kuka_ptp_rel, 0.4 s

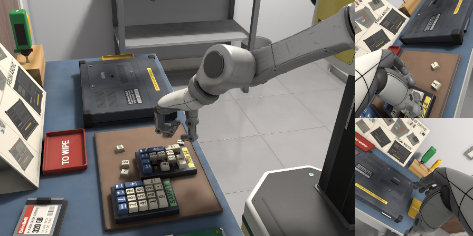R joints 92 71 -59 113 -101 87 -117, 562 -179 257, 0 0 -100, 100 0 0, 104, tips 9 -10 133, 25 112 135, 7 113 135, -11 113 131. L joints 104 72 -123 115 74 -20 36, 651 254 56, -1 1 -100, -78 62 1, 8, tips 17 -34 122, 18 -68 124, 7 -47 80, -11 -43 71. Torso joints 611. Camera 827 956 569, -21 -82 -54, -97 23 2

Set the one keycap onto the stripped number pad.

R: PTP_REL {A1 -0.08, A2 0.06, A3 0.00, A4 0.02, A5 -0.01, A6 -0.08, A7 -0.03}
L: PTP_REL {A1 -8.19, A2 -0.69, A3 10.13, A4 7.18, A5 -22.64, A6 -19.76, A7 35.89}
L: GRIP(7.9)
